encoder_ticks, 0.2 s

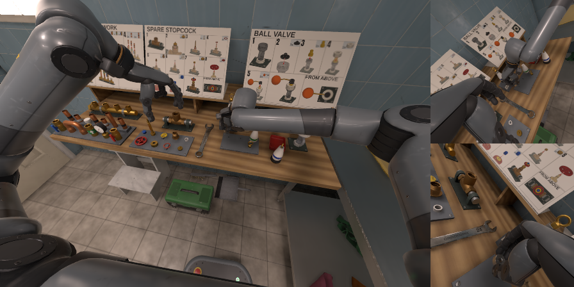R joints 87 42 -90 95 60 -50 60, 648 29 75, 0 -1 -100, 90 43 0, 16, tips 17 28 123, 25 61 125, 6 60 125, -13 41 60. L joints 34 72 2 135 90 -91 27, 463 201 281, -1 0 -100, -83 56 0, 75, tips 17 -1 123, 28 -92 125, 6 -92 125, -13 -40 67. Torso joints 640. Camera 130 11 515, 68 9 -73, 13 -99 0
3040,2530,1022,3132,2729,1481,2735,16,17,28,123,25,61,125,6,60,125,-13,41,60,2440,2873,2075,3586,3072,1013,2354,75,17,-1,123,28,-92,125,6,-92,125,-13,-40,67,640

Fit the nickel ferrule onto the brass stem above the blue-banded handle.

3087,2591,1045,3182,2808,1453,2689,1,18,34,122,25,59,124,6,57,124,-13,41,60,2443,2873,2073,3587,3072,1013,2356,75,17,-1,123,28,-93,125,6,-93,125,-13,-40,67,640
